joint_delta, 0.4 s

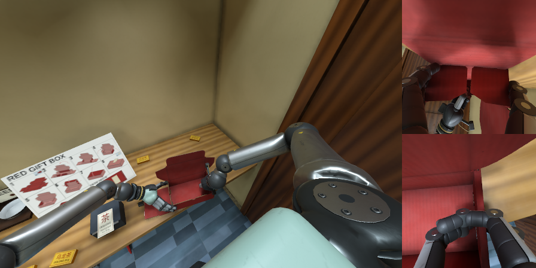R joints 63 59 -105 117 -41 -50 -127, 455 -280 817, 43 -8 -90, -23 -97 -2, 4, tips 0 5 134, 23 -23 97, 0 27 147, -23 27 148. L joints 62 19 -98 68 -37 25 -56, 501 -79 822, -19 -75 -64, 97 -24 0, 126, tips 0 77 144, 23 -57 148, 0 -76 145, -23 -78 144. Torso joints 815. Base. Camera 123 -42 1550, 64 -39 -66, -52 -86 0

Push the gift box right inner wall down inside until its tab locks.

R511521508507474542508496t500503498i500501500m500499500r500499499 L497498499499501497501494t500480506i500503500m500516505r500512505 T499 B500500500
